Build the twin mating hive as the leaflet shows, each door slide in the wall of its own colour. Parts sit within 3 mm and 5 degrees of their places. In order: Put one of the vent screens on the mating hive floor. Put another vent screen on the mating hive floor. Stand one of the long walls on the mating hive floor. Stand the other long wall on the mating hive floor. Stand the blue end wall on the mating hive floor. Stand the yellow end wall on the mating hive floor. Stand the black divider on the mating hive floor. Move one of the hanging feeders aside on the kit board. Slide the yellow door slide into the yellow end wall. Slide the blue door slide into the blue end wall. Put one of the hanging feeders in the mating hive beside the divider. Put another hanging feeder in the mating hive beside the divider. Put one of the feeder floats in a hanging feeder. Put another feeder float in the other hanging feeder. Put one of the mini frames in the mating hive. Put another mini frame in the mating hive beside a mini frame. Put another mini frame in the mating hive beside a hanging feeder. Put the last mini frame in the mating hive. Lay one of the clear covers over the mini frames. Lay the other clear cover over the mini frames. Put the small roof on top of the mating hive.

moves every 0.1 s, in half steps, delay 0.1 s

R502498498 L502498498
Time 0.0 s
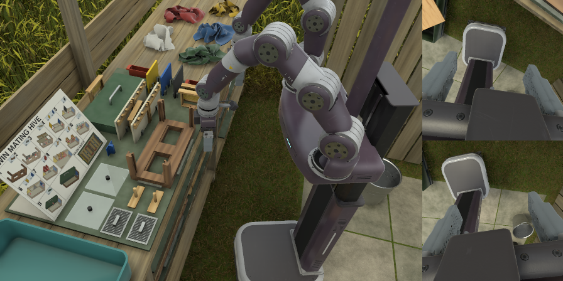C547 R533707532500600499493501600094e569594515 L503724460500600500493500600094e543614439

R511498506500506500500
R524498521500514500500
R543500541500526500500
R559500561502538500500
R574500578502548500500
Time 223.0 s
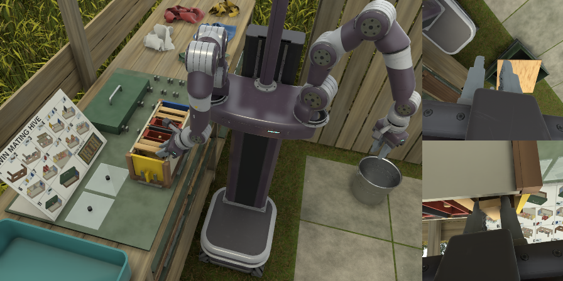C547 R458746465435571525473509404023e498637456 L652724448501600501540500409024e615612471

R496506501500500502500
R498508500
R500508498500500502500
R498506498
R498504498498500502500
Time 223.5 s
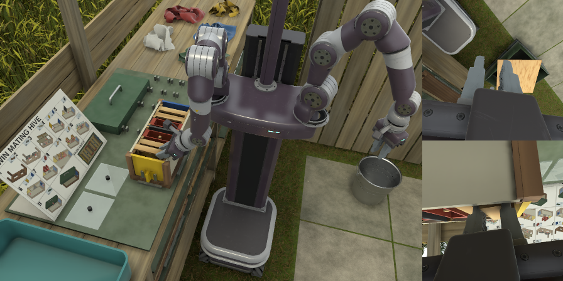C547 R458748465434570525472508404023e498640454 L652724448501600501540500409024e615612471

R498504498493500503500
R498508498491500502500
R498510500489498502500
R500510500492498500500
hold
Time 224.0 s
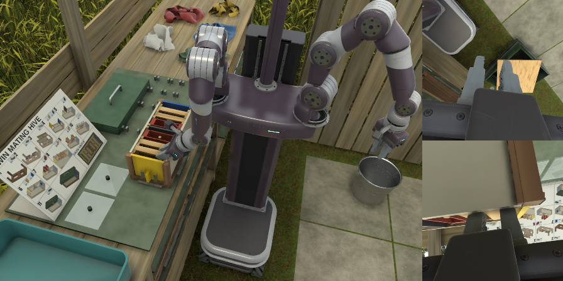C547 R458750465432570520473500404023e498641455 L652724448501600501540500409024e615612471

hold
hold
R502504500500498500500
R502506502
hold
hold
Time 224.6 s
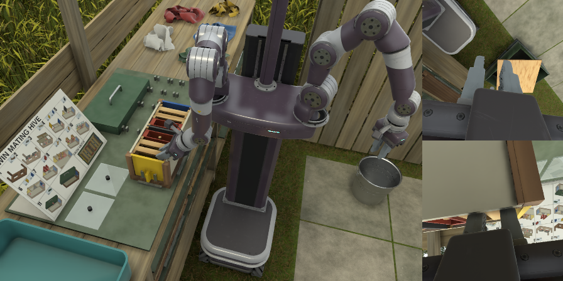C547 R458750465431570519473500404023e498641455 L652724448501600501540500409024e615612471

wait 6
R502502502
R502500502500500500500
hold
R500500502500500500510
R500500502500500500506
hold
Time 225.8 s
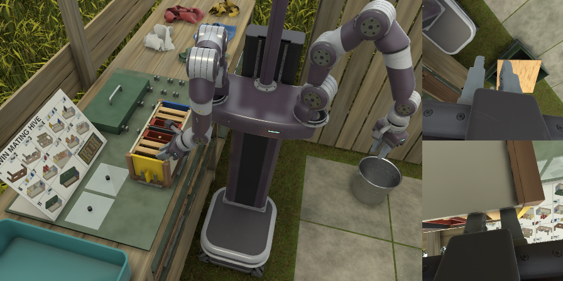C547 R458750465431570519473500404032e498641456 L652724448501600501540500409024e615612471

hold
R500500500
hold
hold
hold
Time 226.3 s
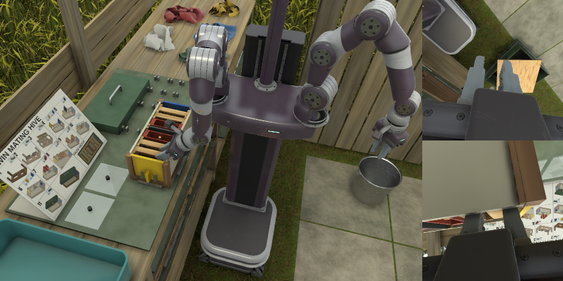C547 R458750465431570519473500404029e499641455 L652724448501600501540500409024e615612471

R500478500
R498456498
R485450491498500498500
R469458484499500494500
R443472468498500487500
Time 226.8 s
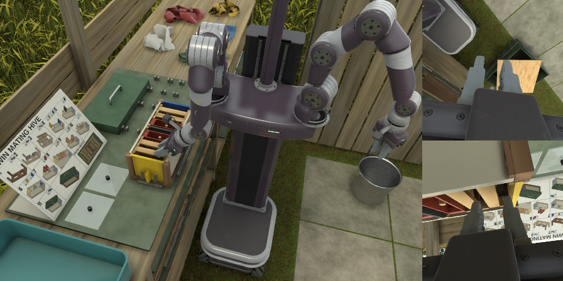C547 R455741463433572518473500404029e496632461 L652724448500600501540500409024e615612471

R420488451495500483506
R404500440494500480500
R397508435494500478500
R395512432492500478500
R397514433492500478500
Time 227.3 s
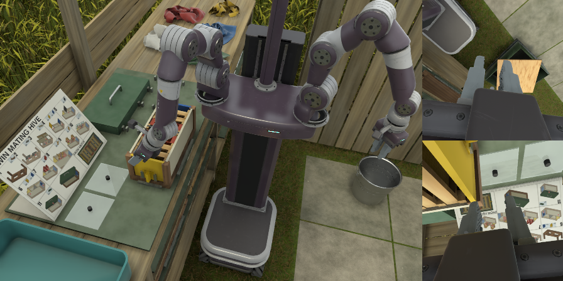C547 R432741448448584515473501404035e478631463 L652724448500600501540500409024e616612471

R395514432492500478500
R397514433492500478500
R397524433492500478500
R401538435492500478500
R415562444491498482500
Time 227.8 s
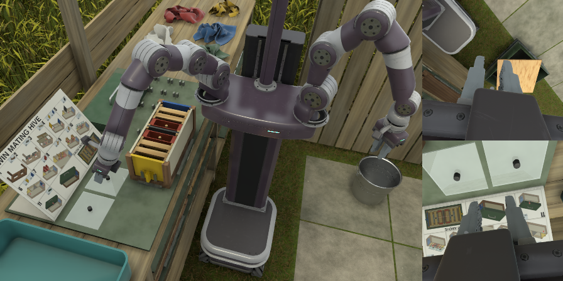C547 R405747430468594511472501404035e458645458 L652724448500600501540500409024e616612471

R432584454493498486500
R453600468496500491500
R475602483497500495500
R491586492
R500564498
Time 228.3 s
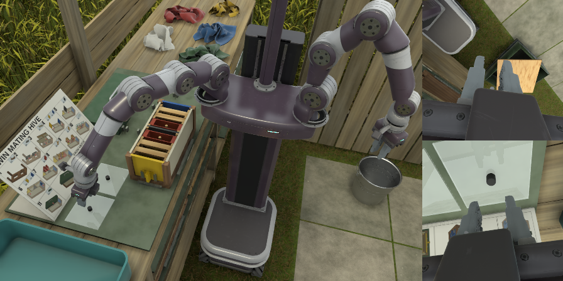C547 R393770423476597508473501404035e448672454 L652724448501600501540500409024e615612471

R502534498
hold
hold
hold
R504514503
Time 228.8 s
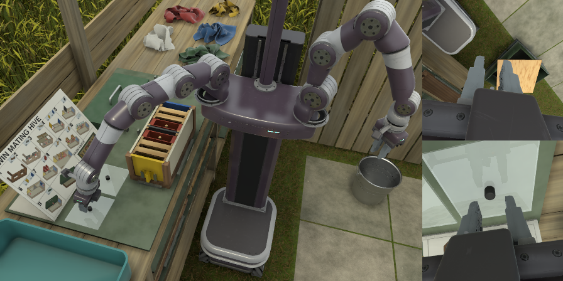C547 R393775422476597507473500404035e447676454 L652724448501600501540500409024e615612471

R504530503
R504534503498500500500
R504526503
R502512502
hold
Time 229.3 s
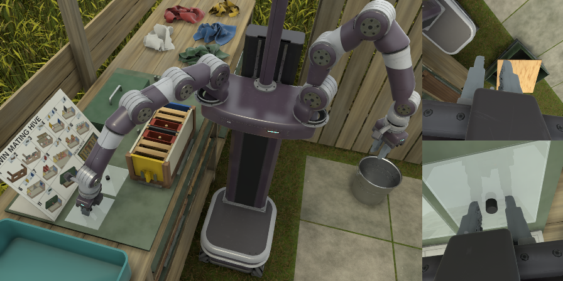C547 R394781422476597506473500404035e447682453 L652724448501600501540500409024e615612471

R502498502500500500465
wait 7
R500498502
hold
hold
hold
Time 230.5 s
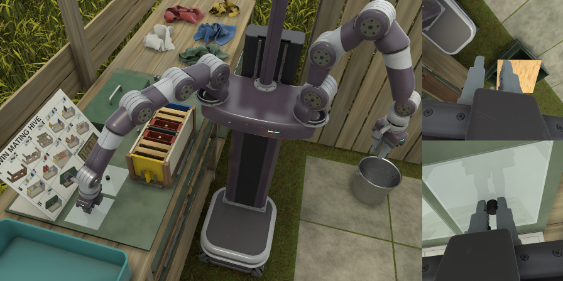C547 R394781422476597507473500404015e447682454 L652724448501600501540500409024e615612471

R500474502
R500446502
R502412500
R504392501
R502378500
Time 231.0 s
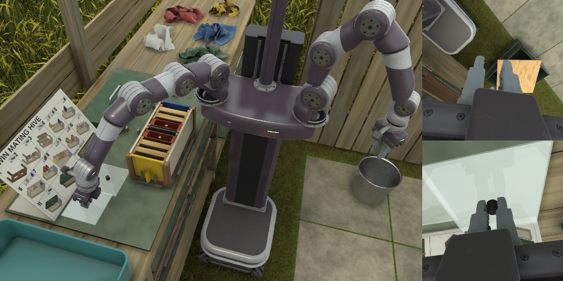C547 R394766422476597506473499404015e448668455 L652724448501600501540500409024e615612471

R502380502
R502398502
R506422509500504498500
R519440528500512498500
R537456550500524500500
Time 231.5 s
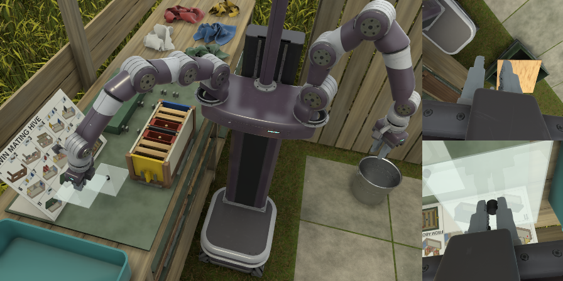C547 R396743425476597507470499405015e452650459 L652724448501600501540500409024e615612471

R554470576502536500500
R569480595502544498500
R577490605502548498500
R580496610502552498500
R580500610502552498500
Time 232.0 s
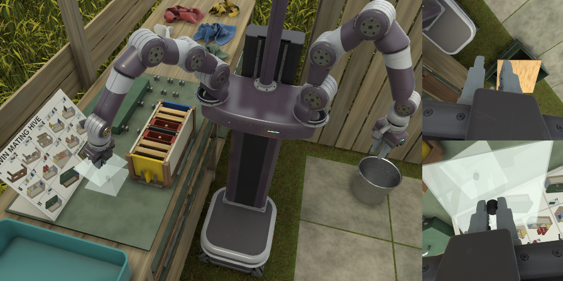C547 R413739448480597516436500423015e460633468 L652724448501600501540500409024e615612471

R580500610500552498500
R580500610501552496500
R582500610503552496500
R582500610502552498500
R582500610502552498500
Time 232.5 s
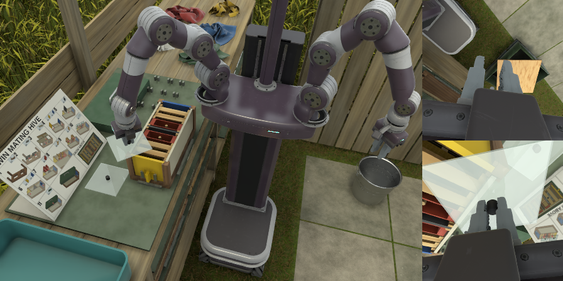C547 R433739477490597523408500460015e466623480 L652724448501600501540500409024e615612471

R582498610502552498500e511474549 Le500502500
R580498608502552498500e512480551
R581500606500552498500e513486556
R580502602500550498500e516488560
R569502591502544498500e519496557 Le507492497
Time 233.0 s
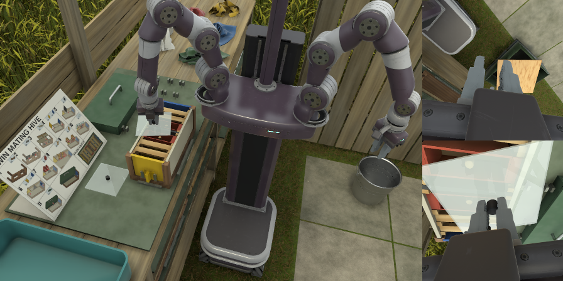C547 R454740504502597524400501505015e470618495 L652724448501600501540500409024e615613472

R558504575502538498500e519500549
R542506553502528498500e513506537 Le502496498
R527508536502518498500
R515506519502510498500
hold
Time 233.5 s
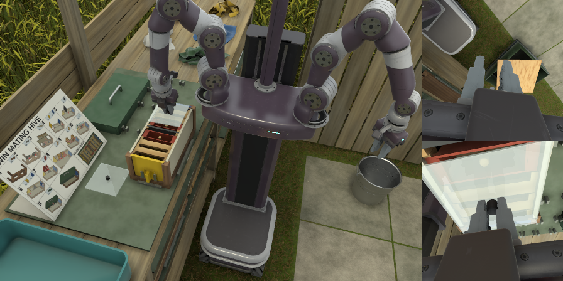C547 R464742517509597524404502527015e473619504 L652724448501600501540500409024e616612471

hold
hold
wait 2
R498500500
hold
hold
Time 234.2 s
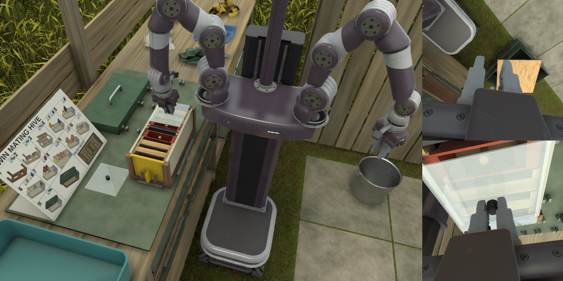C547 R464742517509596525404502527015e473619504 L652724448501600501540500409024e616612471

hold
R500510500
R502520500
R502520500498500500500
R500512498
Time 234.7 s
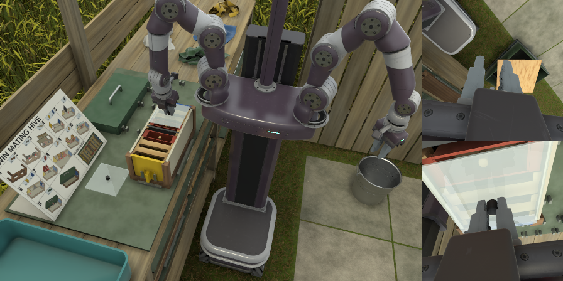C547 R464745517509596525404502527015e471622504 L652724448501600501540500409024e616612471

R498504500
R496502501
R500502500502500502500
R500504500
R500504500501500504500
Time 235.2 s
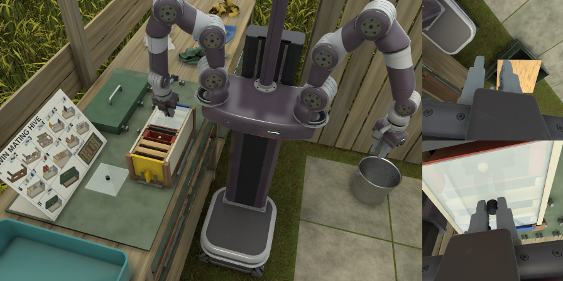C547 R464746517508597525404501527015e471623504 L652724448501600501540500409024e616612471

R500502500
R502500498
hold
R500500500
hold
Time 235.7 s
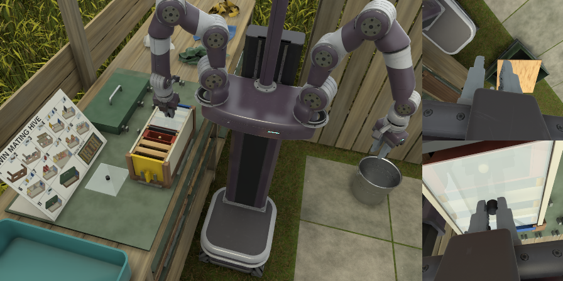C547 R464747517507597525404500527015e472624504 L652724448501600501540500409024e616612471

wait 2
R498500502
hold
R500500500500500500513
R500500500
hold
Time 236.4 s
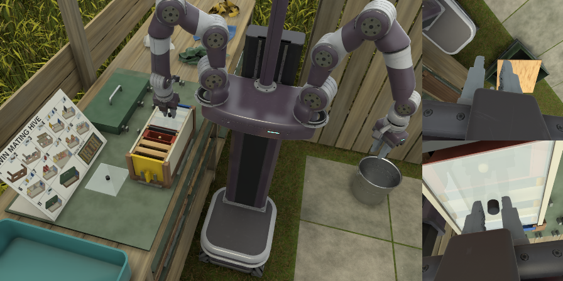C547 R464747517507597525404500527028e472624504 L652724448501600501540500409024e616612471

hold
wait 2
R496476499
R491454496
R471452480498500502500
R447466461496500501507
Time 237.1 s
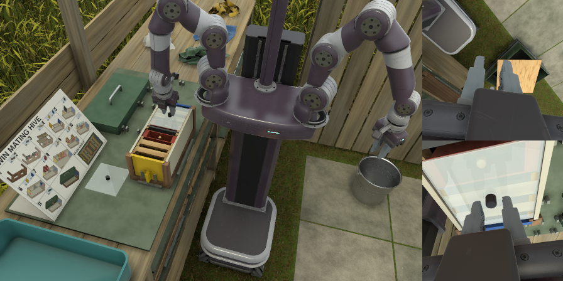C547 R463741517506597524404500527028e474618503 L652724448501600501540500409024e616612471

R418482439494500501500
R397498424492500500500
R388510416489500502500
R387516412489500504500
R390518409489500504500
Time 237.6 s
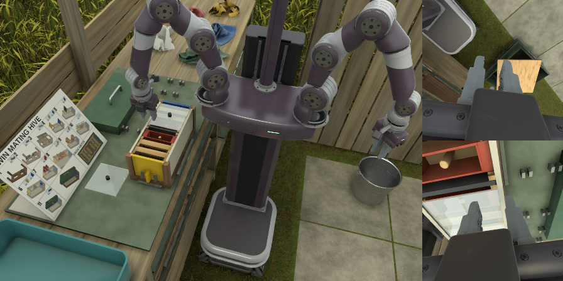C547 R440739499506598518404501527035e463621495 L652724448501600501540500409024e616612471

R393518405487500505500
R401518403487500505500
R408520400487500505500
R422522401485500505500
R440528413485500505500
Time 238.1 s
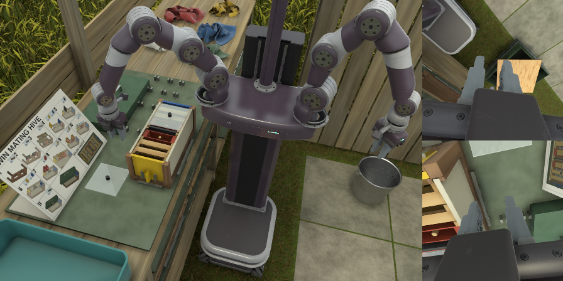C547 R414743474503600508404501527035e450634484 L652724448500600501540500409024e616612471

R455554428489500506500
R470584445491500504500
R481606464493500503500
R490614480495500503500
R495600493
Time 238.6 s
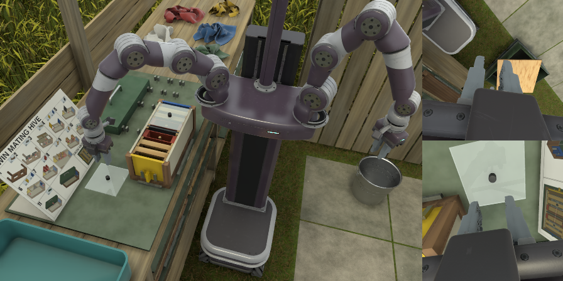C547 R404763459501600501404501527035e441654476 L652724448501600501540500409024e616612471

R498570498
R502538500498500502500
hold
hold
hold
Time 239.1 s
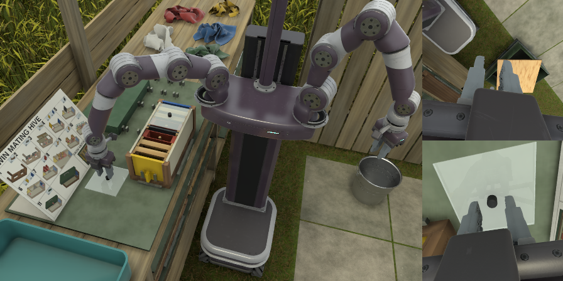C547 R403776458500600499404501527035e438662475 L652724448501600501540500409024e616612471

hold
hold
R502514502
R504530503
R504534501
R502526500500500502500
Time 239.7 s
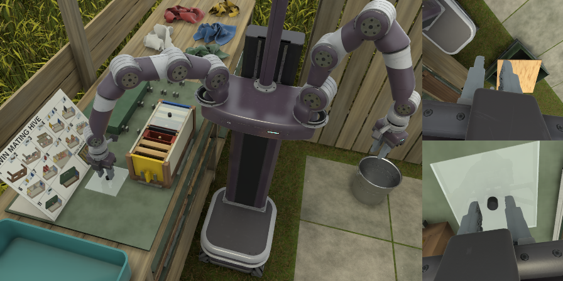C547 R404780458500600499404501527035e437666474 L652724448501600501540500409024e616612471

hold
R502502500
hold
R502498502500500500465
hold
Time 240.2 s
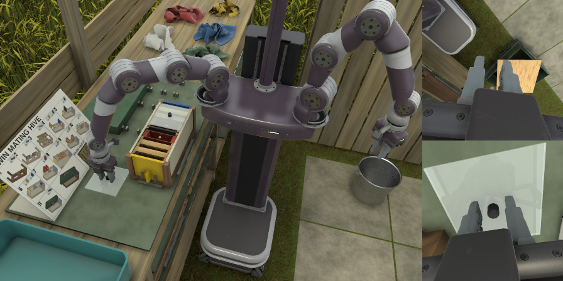C547 R404782458500600499404500527033e437667474 L652724448501600501540500409024e616612471

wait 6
R502498500
hold
hold
R502474500
R500446500
R500414500
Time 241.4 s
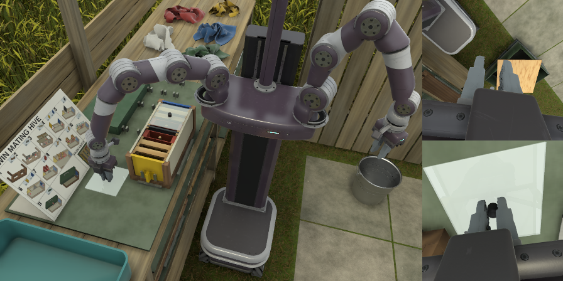C547 R403779458499600499404500527015e438663475 L652724448501600501540500409024e616612471

R502394502
R504380503
R502380500
R502394500
R502418500
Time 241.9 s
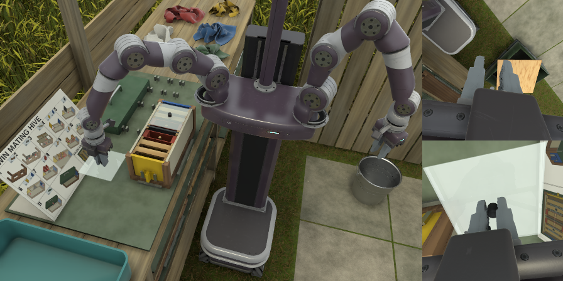C547 R404752458499600499404499527015e446642479 L652724448501600501540500409024e616612471

R507444504
R519468508
R544484517
R569490524
R593492533500500498500
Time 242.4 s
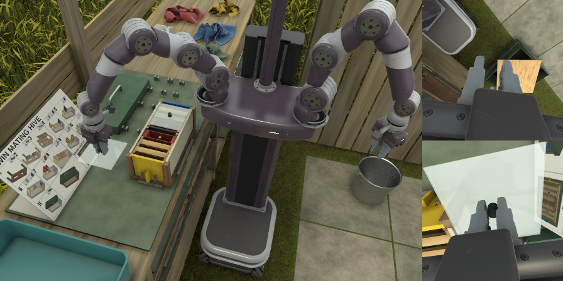C547 R410742461499600499404500527015e453632481 L652724448501600501540500409024e616612471

R610492540
R620494544499498496500
R622496545
R614498541
R601500536501500496500
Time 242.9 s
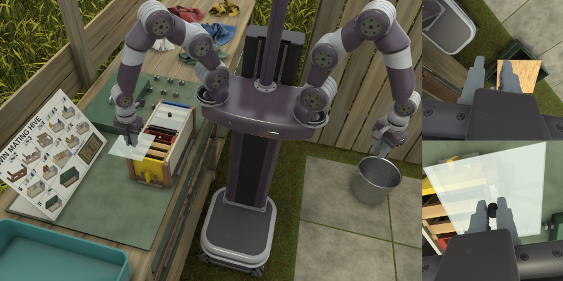C547 R439741471500600498404501527015e467621486 L652724448501600501540500409024e616612471

R574506527
R549508518
R525506509
hold
hold
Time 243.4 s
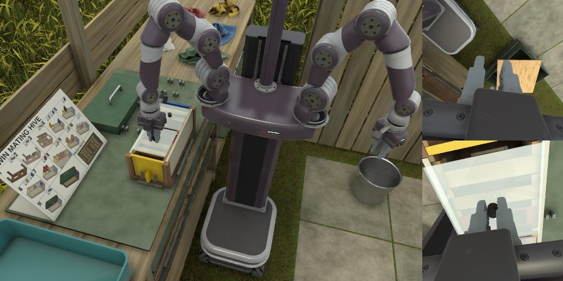C547 R454742476502600499404502527015e471620487 L652724448501600501540500409024e616612471

hold
hold
hold
R500500500
hold
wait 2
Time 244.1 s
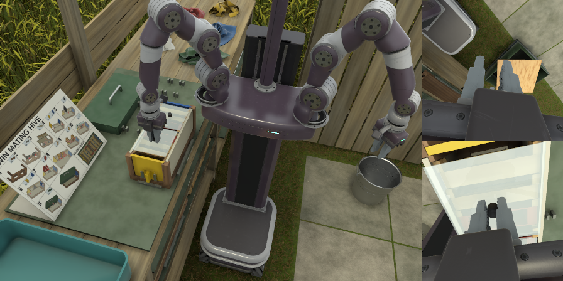C547 R453743476502600499404502527015e471620487 L652724448501600501540500409024e616612471

R500508500
R500518502
R500518502
R500512500
R500506500
R498502502
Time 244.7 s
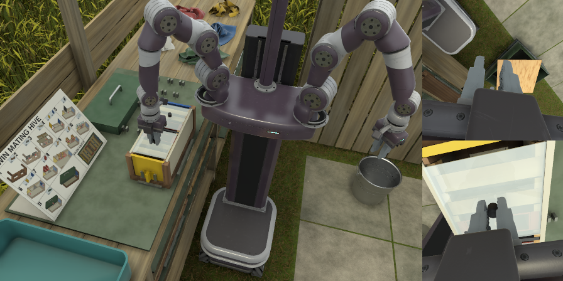C547 R453746476502600499404502527015e468623485 L652724448501600501540500409024e616612471

R500502502500502502500
R500504500
R502504500501500504500
R502502498
hold
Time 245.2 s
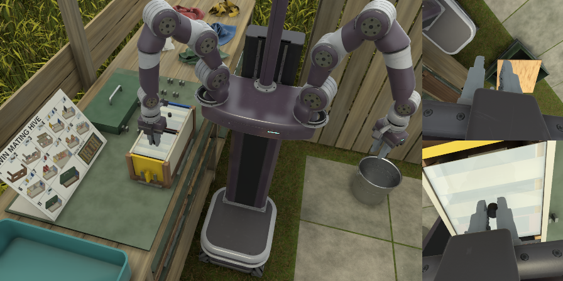C547 R453747476500600499404500527015e467623484 L652724448501600501540500409024e616612471

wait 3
R500498500
hold
R500498500500500500513
hold
hold
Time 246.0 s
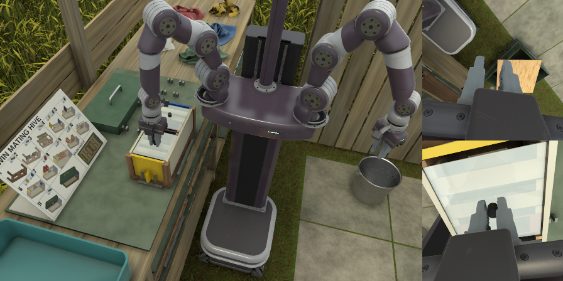C547 R453747476500600500404500527028e467623484 L652724448501600501540500409024e616612471

hold
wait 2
R499478504
R494456509
R482454531502500502500
R466468558501500504508
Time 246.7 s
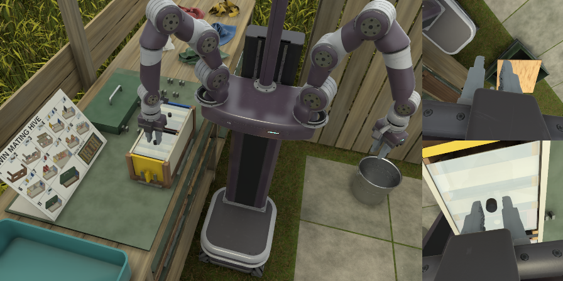C547 R452742477499600499404499527028e472618489 L652724448501600501540500409024e616612471

R444488587501500504500
R430502606503500505500
R424512617503500507500
R423518619504500509500
R425520620504500509500
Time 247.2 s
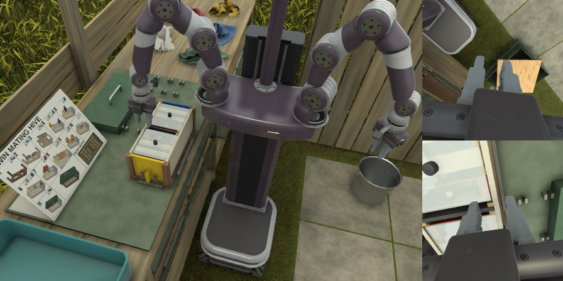C547 R437741501495600499404495527036e464620505 L652724448500600501540500409024e616612471

R425520622505500507500
R425518622505500507500
R425520622504500509500
R425520620504500509500
R426520618506500509500
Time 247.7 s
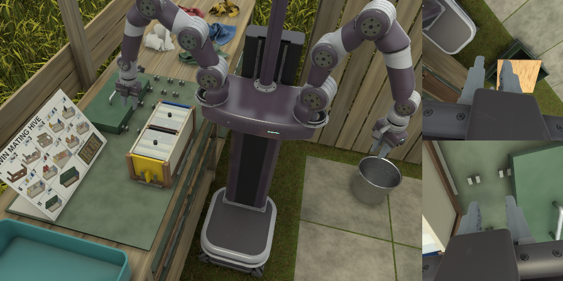C547 R417746532488599501404488527036e454630524 L652724448500600501540500409024e616612471

R425520620506500509500
R428522616504500509500
R429524612505500507500
R435526601505500507500
R452528578503500507500
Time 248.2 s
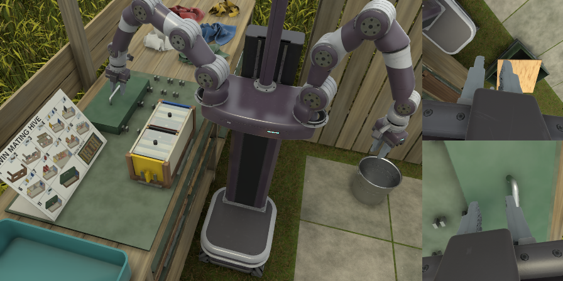C547 R397751562482598503405482526036e447645540 L652724449500600501540500409024e616612471

R467528553
R482518527
hold
R500500498502500502500
hold
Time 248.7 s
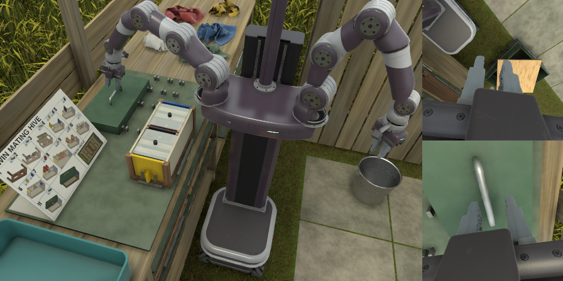C547 R391756572480598504406480526036e445652544 L652724449501600500540500409024e616612471

hold
hold
hold
R503498496
hold
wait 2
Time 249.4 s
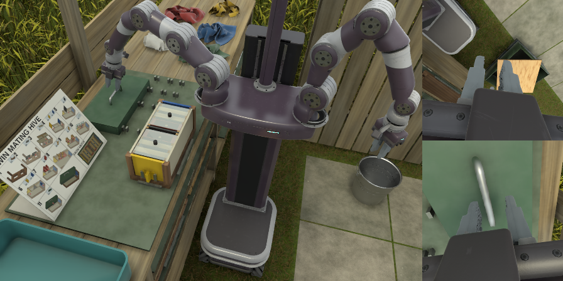C547 R391756572479598504406479526036e445652544 L652724448501600500540500409024e616612471

R507514495
R509532494502500500500
R505540497
R498536500
R496532501
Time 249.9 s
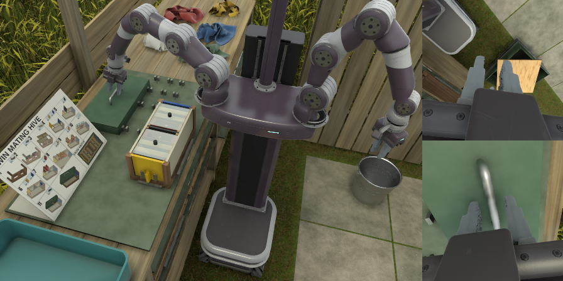C547 R392763571479598505406479525036e443657545 L652724448501600500540500409024e616612471

R496526499
R498514498
hold
hold
R502498498500500500464
hold
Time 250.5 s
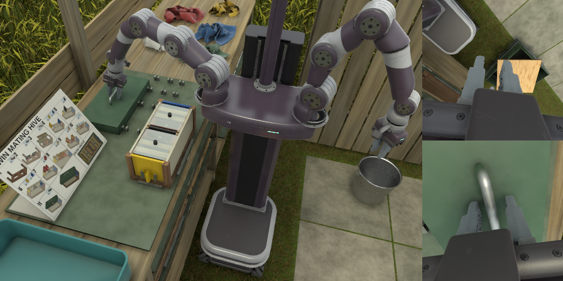C547 R391767572479598505406479525036e442660545 L652724449501600500540500409024e616612471

hold
hold
hold
hold
R500472498
R500442498
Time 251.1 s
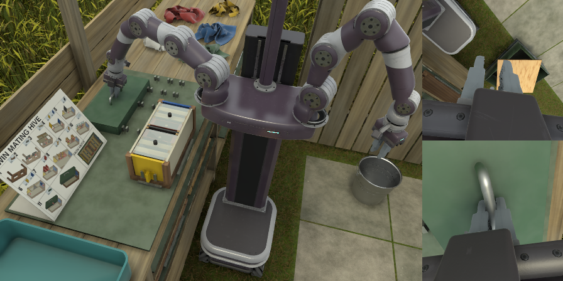C547 R391766571480598505406479525012e442659545 L652724449501600500540500409024e616612471

R500404498
R503378496
R507370497502504500500
R515380497500510500500
R536402491500528500500
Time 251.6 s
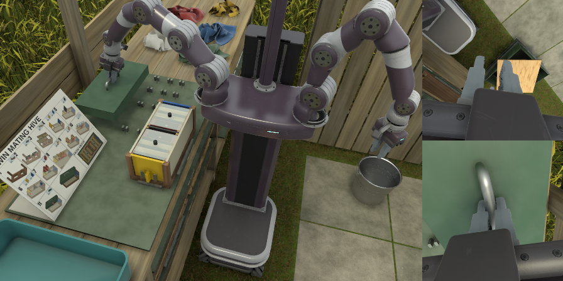C547 R393739571480598505406479529012e450640540 L652724448501600500540500409024e616612471

R560420485500546502500
R584442480500562502500
R600460477500572500500
R609472475500578500500
R609478473500578500500
